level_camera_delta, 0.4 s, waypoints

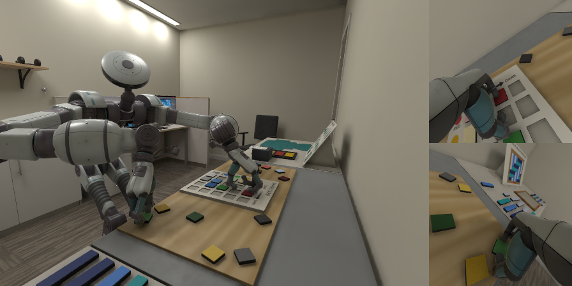R -206 352 579, -1 100 0, -3 0 -100, 19, tips 25 31 133, 25 85 135, 9 54 82. L 121 344 775, -6 100 2, -91 -6 42, 26, tips 24 -25 134, 25 -89 131, 9 -55 92. Base. Camera 368, 1 19 98, 100 -3 0

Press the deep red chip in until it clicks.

R526471523500484500485t500506498i501494498m500501498 L503480504502503502501t500501500i499497506m500500500 B500500500
